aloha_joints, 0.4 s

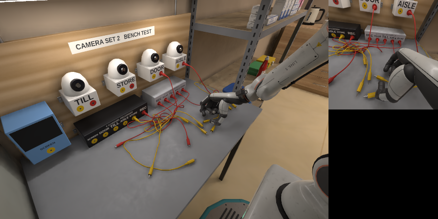R joints 43 12 135 74 41 -101, 497 -162 815, 13 42 -90, 95 -31 -1, 21, tips 24 37 155, 24 96 156, 9 61 106, -14 57 94, -30 56 85. Torso joints 438. Base. Camera 240 401 1344, 55 -55 -63, -71 -71 0
[0.743, 0.215, 2.360, 1.294, 0.710, -1.755, 0.15, 0.024, 0.037, 0.155, 0.024, 0.096, 0.156, 0.009, 0.061, 0.106, -0.014, 0.057, 0.094, -0.030, 0.056, 0.085, 0.438, 0.000, 0.000, 0.000]

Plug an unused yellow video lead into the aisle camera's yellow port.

[0.735, 0.250, 2.382, 1.407, 0.691, -1.851, 0.10, 0.025, 0.042, 0.155, 0.025, 0.090, 0.157, 0.009, 0.061, 0.106, -0.014, 0.057, 0.093, -0.030, 0.056, 0.085, 0.438, 0.000, 0.000, 0.000]
